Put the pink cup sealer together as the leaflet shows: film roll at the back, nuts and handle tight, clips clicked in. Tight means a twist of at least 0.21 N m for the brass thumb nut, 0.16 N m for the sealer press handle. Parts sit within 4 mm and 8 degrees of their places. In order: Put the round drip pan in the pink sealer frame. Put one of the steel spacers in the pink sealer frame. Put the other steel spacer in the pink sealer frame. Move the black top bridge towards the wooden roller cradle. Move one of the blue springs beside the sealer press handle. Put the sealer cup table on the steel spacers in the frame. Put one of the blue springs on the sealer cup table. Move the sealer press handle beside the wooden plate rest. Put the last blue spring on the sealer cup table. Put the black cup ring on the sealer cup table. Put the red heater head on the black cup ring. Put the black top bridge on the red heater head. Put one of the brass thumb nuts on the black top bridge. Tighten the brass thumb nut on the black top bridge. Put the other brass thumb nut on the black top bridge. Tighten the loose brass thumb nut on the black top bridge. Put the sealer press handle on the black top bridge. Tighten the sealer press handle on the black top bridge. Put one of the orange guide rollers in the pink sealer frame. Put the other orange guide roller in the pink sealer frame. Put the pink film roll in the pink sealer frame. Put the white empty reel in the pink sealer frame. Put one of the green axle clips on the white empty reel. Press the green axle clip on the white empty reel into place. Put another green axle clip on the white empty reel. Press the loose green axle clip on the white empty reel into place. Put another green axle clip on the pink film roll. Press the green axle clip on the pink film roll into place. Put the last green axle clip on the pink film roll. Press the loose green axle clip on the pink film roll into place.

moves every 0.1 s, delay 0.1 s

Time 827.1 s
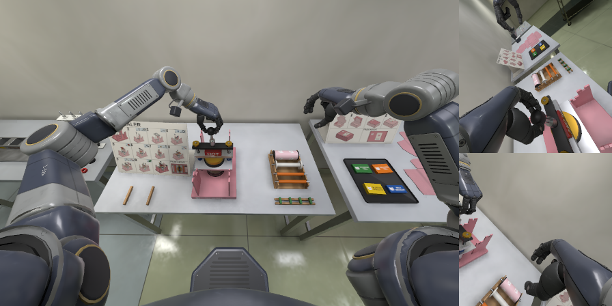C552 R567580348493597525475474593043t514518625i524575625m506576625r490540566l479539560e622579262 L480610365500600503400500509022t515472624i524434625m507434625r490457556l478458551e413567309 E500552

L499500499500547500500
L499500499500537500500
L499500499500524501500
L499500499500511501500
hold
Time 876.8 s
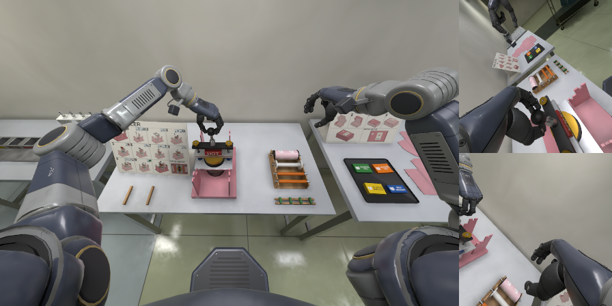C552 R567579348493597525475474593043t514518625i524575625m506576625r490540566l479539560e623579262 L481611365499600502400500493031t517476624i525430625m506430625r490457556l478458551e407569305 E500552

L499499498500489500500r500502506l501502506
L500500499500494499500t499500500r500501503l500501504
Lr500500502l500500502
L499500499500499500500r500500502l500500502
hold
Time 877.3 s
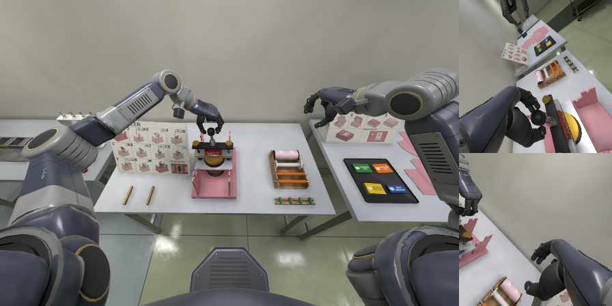C552 R568580349493597525475474593043t514518625i524575625m506576625r490540566l479539560e623579262 L481611365500600502402500480035t516479624i524428625m506428625r490460562l478460557e405569303 E500552

Lr500500502
L500499498r500500502l501500501
Lr500500502l501500501
L500499499500501500500t499492500i500508500m501509500r500500502
L499499499500502500500t500497500i500501500m500502500r500500501
L499499498500503500500t501488498i499506499m500506498r500500499l500500499
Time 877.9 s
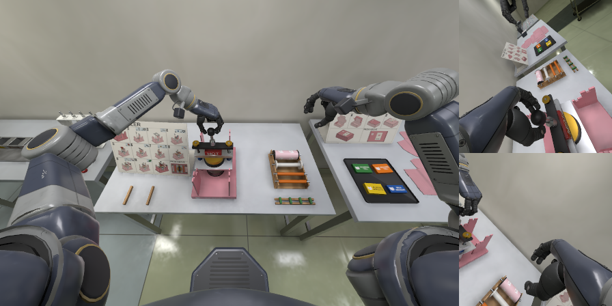C552 R567580348493597525475474593043t514518625i524575625m506576625r490540566l479539560e623579262 L480611365499600502402500481027t515475624i524432625m506433626r490460566l479461559e405569304 E500552

L499499498500504500500t500498500i500502500m500503499r500500501l500500501
L500499499500506500500t501487497i499508499m500509498r500500498l500500499
L500499499500508500500t502476492i499513496m500514495r500500497l500500497e506498504
L499499499500510500500t502470489i498515495m499515494l501500497
L499499498500510500500r500500497l501499498
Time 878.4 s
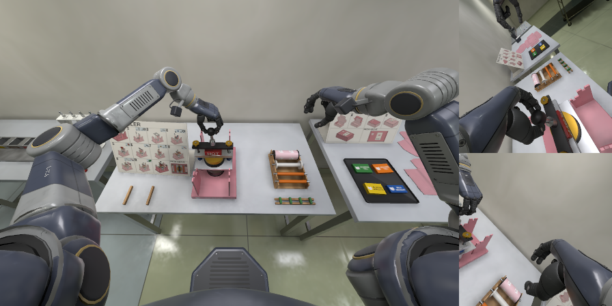C552 R567579348493597525475474593043t514518625i524575625m506576625r490540566l479539560e623579262 L480611365499600502400499494023t517472624i524434625m506435625r490460563l479461557e408568305 E500552

L500499498500508500500i498515495m499515494r500500497l501499498
Lt500471489l500500498
Lr500500497l500500498
hold
Lt499471488m501514494r500499497l500499498
L499499498500503500500
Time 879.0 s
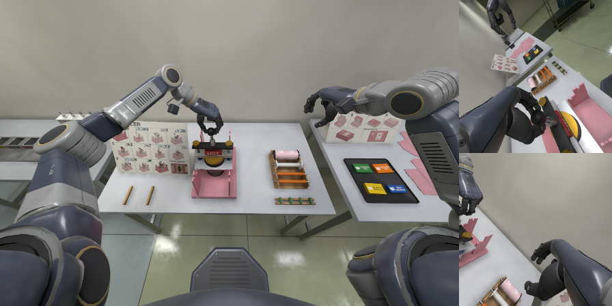C552 R568579348493597525475474593043t514518625i524575625m506576625r490540566l479539560e623579262 L481611365499600502400499501022t518472624i523434625m505435625r490460559l479460554e409569306 E500552

L499499498500507500500
L500499498500512500500t497472489r500499499l500499498
L500499498500517500500
L499499497500520500500
L499499497500520500500t493472489i498516495r499499499e521494511
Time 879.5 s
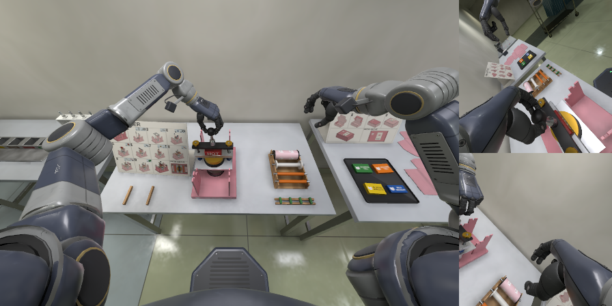C552 R568579348493597525475474593043t514518625i524575625m506576625r490540566l479539560e623579262 L481611365500600502402500520022t520472624i523434625m505436625r490458557l478458551e415568309 E500552

L499499497500520500500
L499499497500521500500
L499499497500517500500t489472489r500499500
L498499496499511500500
L498500496500506500500t487471488m501511495
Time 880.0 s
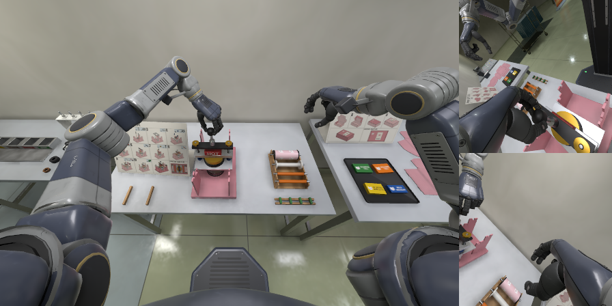C552 R567579348493597525475474593043t514518625i524575625m506576625r490540566l479539560e622579262 L481610365501600502413500550021t523472624i523433625m505437625r490457556l478458551e424566313 E500552

L498500497500505501500
L498500498500505501500
L499500498500504501500t486472488i499515495
L499500498500504500500
hold
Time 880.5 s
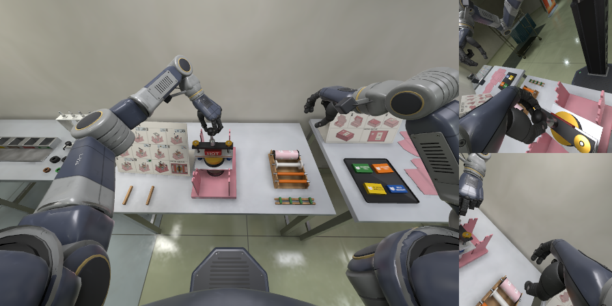C552 R567579348493597525475474593043t514518625i524575625m506576625r490540566l479539560e622579262 L481610365501600502417500555021t522472624i524434625m505436625r490457556l478458551e426566314 E500552

hold
hold
hold
L498500497t485472488i498514496m501513495
hold
hold
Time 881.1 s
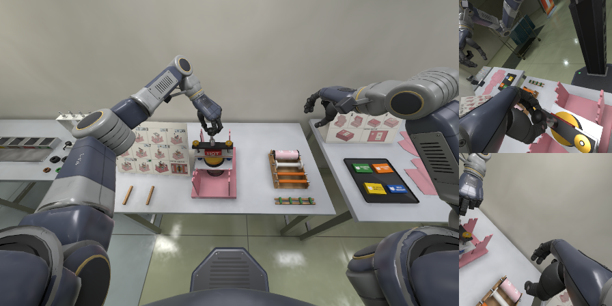C552 R567579348493597525475474593043t514518625i524575625m506576625r490540566l479539560e622579262 L480610365502600502417500556021t521471624i525435625m505436625r490457556l478458551e426566314 E500552

L499500498500501501500
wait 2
Lt495486496i499506498m501507497
L499500498500500500500t500499500i499500500m500501500
L499500498500498500500t500501500i500498500m500499500
L499500498500495500500t499502500i500497500m500497500
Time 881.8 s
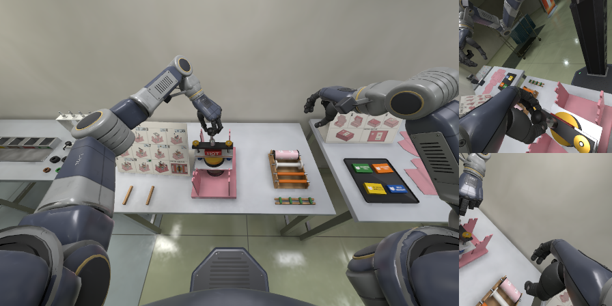C552 R567579348493597525475474593043t514518625i524575625m506576625r490540566l479539560e622579262 L480610365501600502416500554024t522473624i524434625m505435626r490457556l478458551e425566314 E500552

L499500498500488500500t499503500i500496500m500496500e486500495
L498499498500479500500t497505500i500495500m500493500r500501502l500501501
L499499498500469500500t496505500m500495500r500500504l501503503
L499499498501464500500t496503500i499498500m501497500r500501504l500501504
L499499498501469499500t497500500m501500500r500503504l500501503e473502486
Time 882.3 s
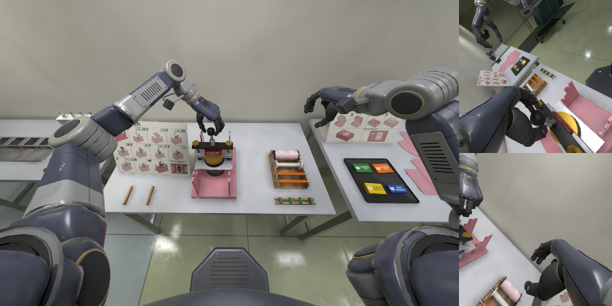C552 R568579348493597525475474593043t514518625i524575625m506576625r490540566l479539560e623579262 L480611364499600502401499512036t518479624i524428625m506428626r490458560l478460553e411568307 E500552

L499499499500477499500t498499500r500502504l501501506
L500499499500487499500r500502504
L500499499500496500500t499500500r500500502
Lr500500502
hold
